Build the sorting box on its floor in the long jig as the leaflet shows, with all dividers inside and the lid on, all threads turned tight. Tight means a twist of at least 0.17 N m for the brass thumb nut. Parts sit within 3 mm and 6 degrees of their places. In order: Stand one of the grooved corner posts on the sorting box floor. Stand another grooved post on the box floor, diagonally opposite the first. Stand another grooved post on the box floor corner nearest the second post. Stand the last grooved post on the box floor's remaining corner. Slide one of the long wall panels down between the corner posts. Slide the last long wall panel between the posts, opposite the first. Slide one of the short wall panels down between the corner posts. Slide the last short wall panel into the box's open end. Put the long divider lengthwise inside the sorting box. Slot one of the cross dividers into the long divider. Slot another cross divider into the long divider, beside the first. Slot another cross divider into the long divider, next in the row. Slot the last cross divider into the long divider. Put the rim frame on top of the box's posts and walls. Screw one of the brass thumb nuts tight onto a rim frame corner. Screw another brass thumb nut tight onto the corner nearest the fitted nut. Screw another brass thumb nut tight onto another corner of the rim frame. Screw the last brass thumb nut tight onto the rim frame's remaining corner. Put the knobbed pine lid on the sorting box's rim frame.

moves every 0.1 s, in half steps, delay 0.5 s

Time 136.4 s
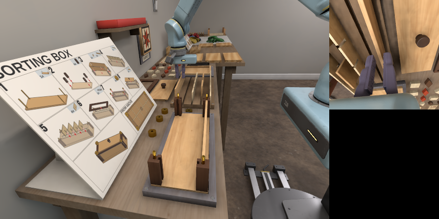C527 R512563446500600500403500522015e552456403

hold
R500500500500500500485
hold
hold
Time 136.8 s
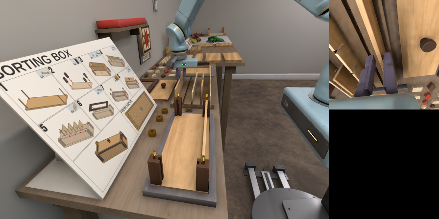C527 R512566446500600501403500522015e551457404

hold
hold
hold
hold
R500494500
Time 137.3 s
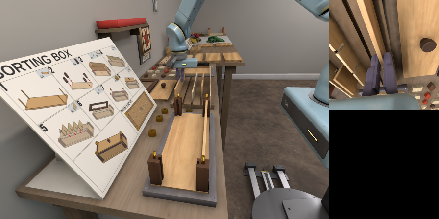C527 R512566446500600501403500522005e551457403

R500486500
R500480500
R500478500
R500462500
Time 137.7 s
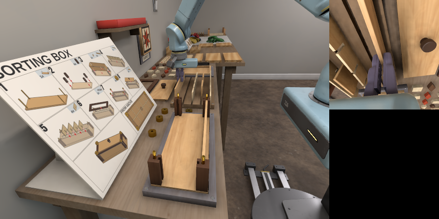C527 R512566446500600501403500522004e551457403

R500444500
R500424494
R497414480
R492432448
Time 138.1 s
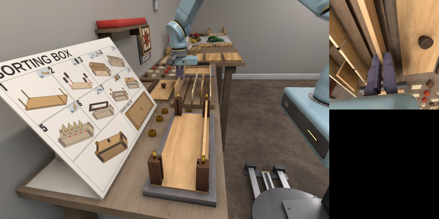C527 R512562446500600501403500522004e553455402

R488462418
R485484400
R484494399
R486500398
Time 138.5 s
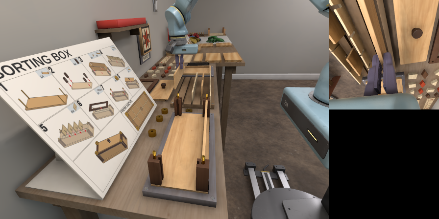C527 R512547444500600500403500523004e558447397

R486502398
R484500397
R484500397
R486500396
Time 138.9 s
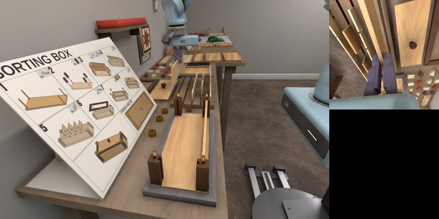C527 R509541424500600501403500523004e561440384

R486500396
R484500397
R484500399
R486500396
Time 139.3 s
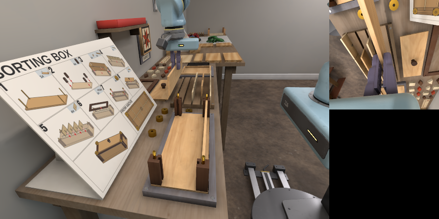C527 R505542401500600501403500523004e561438372

R486500396
R484500397
R486500404
R490502428
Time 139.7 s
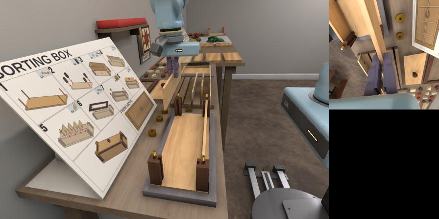C527 R502542379500600501403500523004e562438360

R493506452
R496506478
R498502492
hold
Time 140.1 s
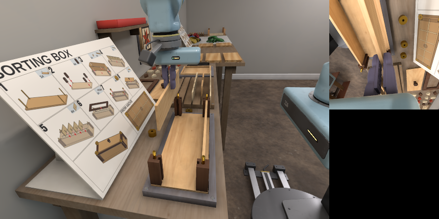C527 R498542356500600501403500523004e562440348

hold
R500512500
R500522500
R499524498
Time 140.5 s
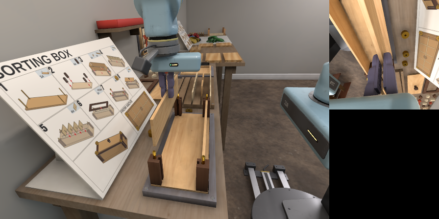C527 R497543350499600500403499523004e562441345

R502520499
R500516500
R500512500
R500506500
hold
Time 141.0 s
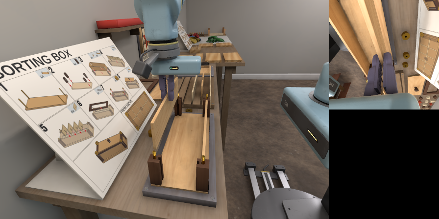C527 R497546350500600500403499523004e560443345

hold
R500514500
R500530500
R500540500
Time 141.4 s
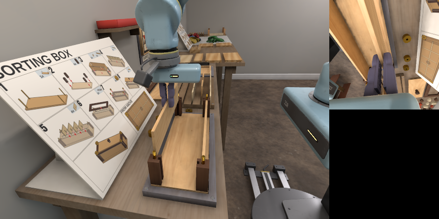C527 R498549349500600501403499523004e559444344

R502540499
R502538499
R500534500
R498524501
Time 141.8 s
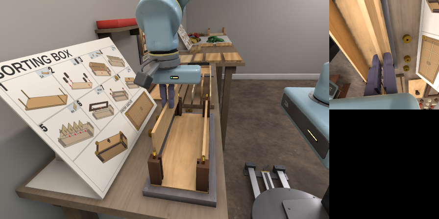C527 R497551350499600500403499523004e557445344

R500516500
R500508500
hold
hold
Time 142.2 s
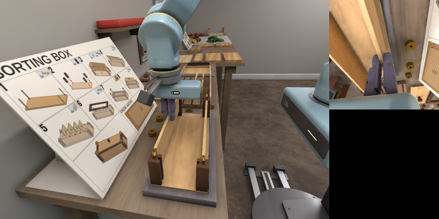C527 R498560350500600501403499523004e553449344

R500502500500500500510
R500502500500500500509
hold
hold
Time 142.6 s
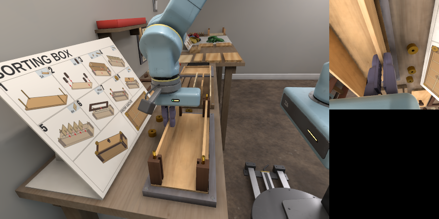C527 R498563350499600501403499523004e552451343

R498486501
R492460502
R499446517
R517450545
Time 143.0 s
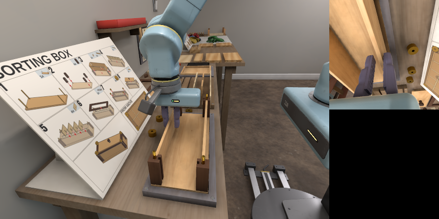C527 R498563350499600501403499523015e552451344

R533464574
R541484588e520468559
R545498593
R546500599
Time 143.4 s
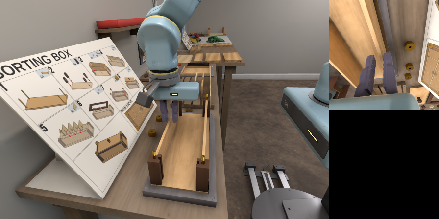C527 R497556351499600501403499522015e555447345

R546500597
R546500597
R546500597
R546500597
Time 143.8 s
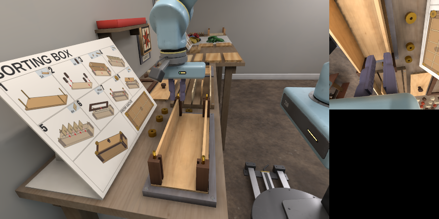C527 R505551369499600500403499523015e560440356

R545500595
R546500597
R545502595
R545508593
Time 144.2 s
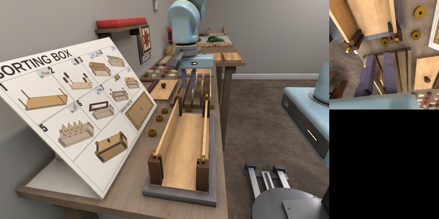C527 R516551391500600500403500523015e563437369

R535520575
R521536544
R507536519
hold
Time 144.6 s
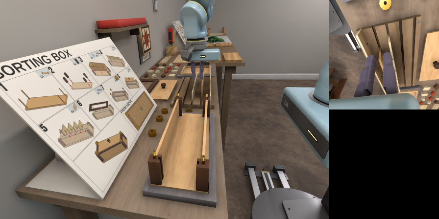C527 R526551412500600500403500523015e566436382

R500502500
hold
hold
R500512500
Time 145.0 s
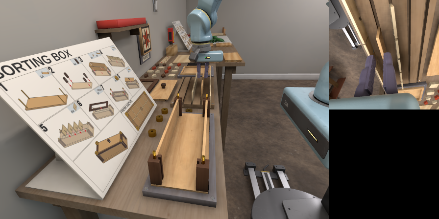C527 R531558423500600500403500523015e565439391

R501526498
R501530498
R504526499
R504522499
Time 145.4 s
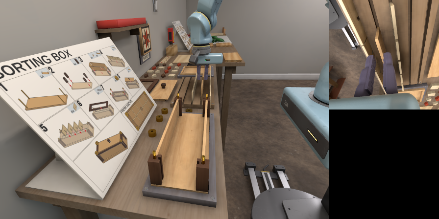C527 R531558423500600500403500523015e564439391

R504518499
R502510499
hold
R500500500
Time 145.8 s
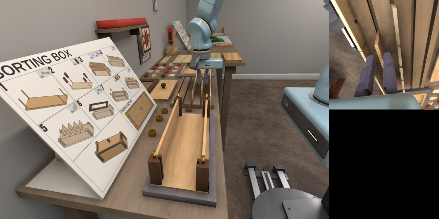C527 R532564423500600501403500523015e561442393

hold
R500500500500500500485
hold
hold
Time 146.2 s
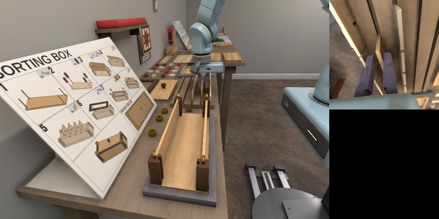C527 R532566423500600501403500523015e560443394

hold
hold
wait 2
R500494500
R502486499
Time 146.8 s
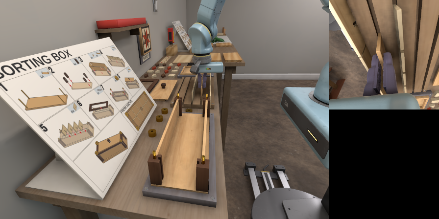C527 R532566423500600501403500523005e560443394

R502482499
R500478500
R500460500
R499442498
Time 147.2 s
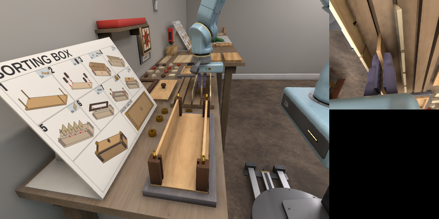C527 R532566423500600501403500523004e561443394

R499422490502496499500
R495412474502488499500
R488434443500476500500
R478468415500466500500
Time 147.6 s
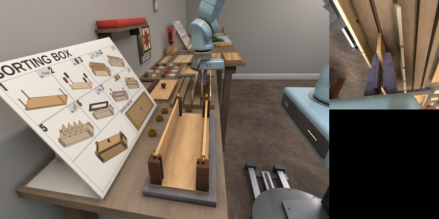C527 R533561423500600500403500523004e564439391

R472490398499460498500
R472496393499456498500
R475500395500456500500
R474500393500458500500
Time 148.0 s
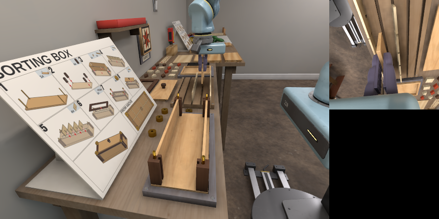C527 R532544418499600501401499516004e574431382

R475500395500458500500
R473500395498458501500
R473500395498458501500
R475500395500458500500
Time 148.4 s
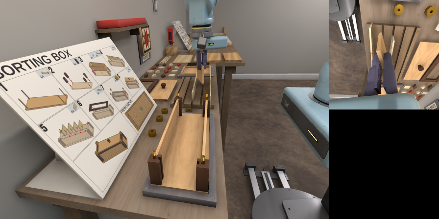C527 R526542396500600501401500485004e575429373

R474500393500456500500
R473500395500458500500
R473500397500458500500
R473500395498458501500e477518471
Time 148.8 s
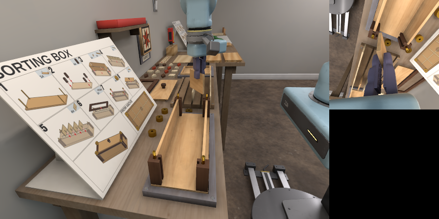C527 R520542373500600501411500454004e574430364

R475500395498458501500
R475500395500458500500
R473500397500458500500
R475500403498460501500
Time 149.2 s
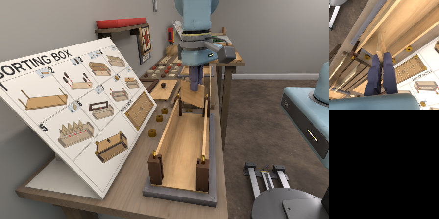C527 R514542350500600501431501428004e570433356

R481504424498470501500
R488506449500480500500
R494504479500490500500
hold
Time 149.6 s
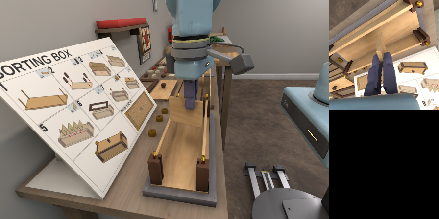C527 R508542326500600501457501409004e565438348

R500500500
hold
hold
R500512500
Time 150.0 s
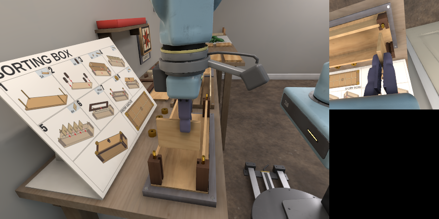C527 R504543312500600501477501403004e561442343

R500522500
R500526500
R500522500
R500516500
R500510500
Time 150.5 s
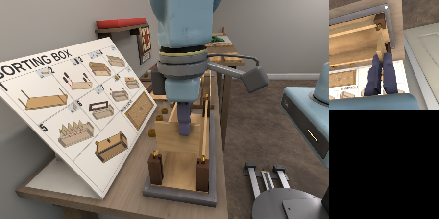C527 R504543312500600500477500403004e561442342

hold
R500502500
hold
hold
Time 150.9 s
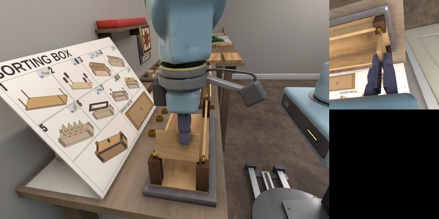C527 R504548312500600500477500403004e559444342

R500516500
R500530500
R499538498
R499538498
R500540500
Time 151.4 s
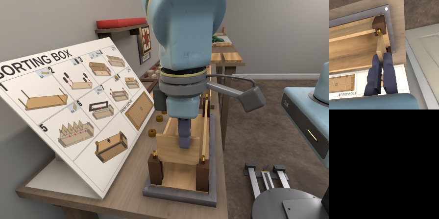C527 R504549312500600500477500403004e559445341

R500536500
R502526499
R500516500
hold
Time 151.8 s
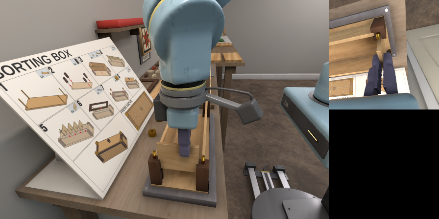C527 R504556311500600500477500403004e555449340

hold
R501502502500500500510
R501502502501498502509
hold
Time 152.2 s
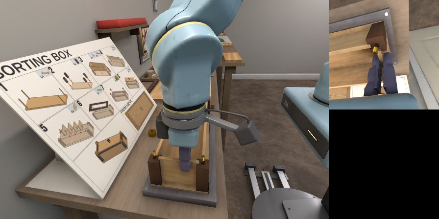C527 R504563311500600500477500403004e553452338

R499500498500500500500
R499494498
R498474494
R499450496500502500500
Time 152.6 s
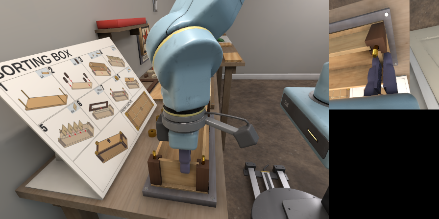C527 R504563312500600500478500403007e553452338

R507446525500510500500
R514456558500520500500
R519474584500526500500
R522492595500530500500
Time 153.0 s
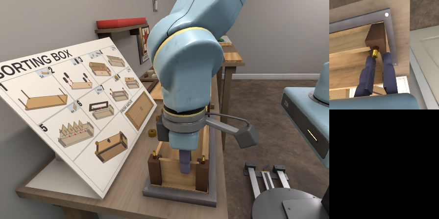C527 R504562311500600501478500402015e554451339

R524500599500532500500
R524500599500532500500
R524500599500532500500
R522500600499530498500
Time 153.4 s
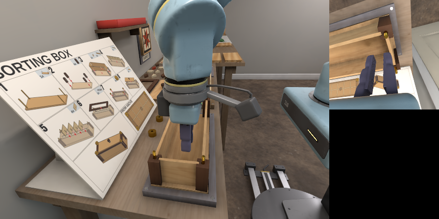C527 R506552319499600500468500405015e560442345

R522500600499530498500
R524502601500532500500
R524500599502532499500
R524500599502532499500
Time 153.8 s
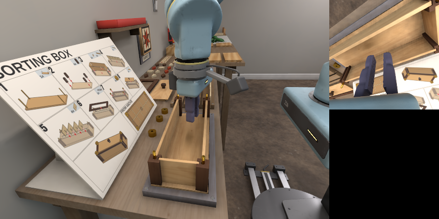C527 R512551341499600500446500416015e564437355

R524500599500532500500
R524500599500532500500
R524500601500532500500
R524500599500530500500
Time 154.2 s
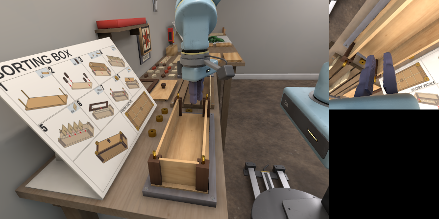C527 R517551364500600500427500431015e566434365

R524500601500532500500
R522500600500532500500e506504552
R522500602500532500500e506506552
R524500601502532499500e505508548
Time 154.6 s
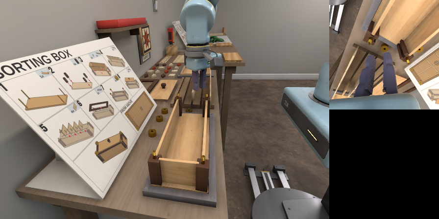C527 R522551385500600500413500451015e568433375

R524500599502532499500e503510547
R524500599500532500500
R524500599500532500500
R524502599500532500500
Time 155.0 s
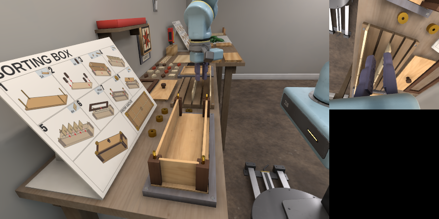C527 R527551408500600500403500474015e570434386

R523506597500530500500
R521512592500528500500
R515526560500520500500
R506536528500510500500
